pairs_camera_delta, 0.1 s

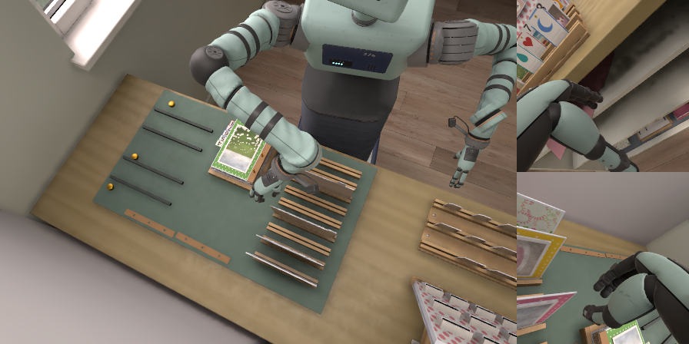R 25 64 936, 9 40 91, -95 30 -3, 21, tips 13 22 104, 17 56 105, 4 56 105. L 632 -4 1137, 10 37 92, 26 -91 33, 81, tips 13 10 103, 18 -89 104, 3 -90 105. Base. Camera 1832, -10 -37 -92

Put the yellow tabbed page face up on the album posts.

R: position x=+7 y=+26 z=-21 rotation rx=-1.3 ry=-3.8 rz=-9.2 grip=+1 thumb thumb_x=+0 thumb_y=-1 thumb_z=+0 index index_x=+0 index_y=+1 index_z=+0 middle middle_x=+0 middle_y=+0 middle_z=+0 | L: position x=+0 y=+0 z=+0
